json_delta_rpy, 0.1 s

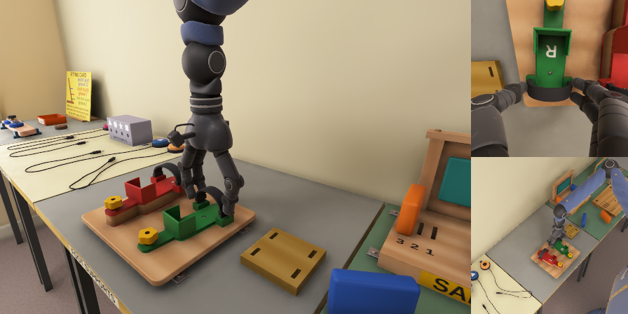R 643 -321 851, 2 -1 -100, 43 90 0, 82, tips 0 -53 177, 15 51 178, -15 51 178. Camera 204 -547 1112, 88 34 -34, 36 -93 0

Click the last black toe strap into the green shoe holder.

{"arm": {"position": {"x": 0.1, "y": 0.3, "z": -1.1}, "grip": 0.44}}
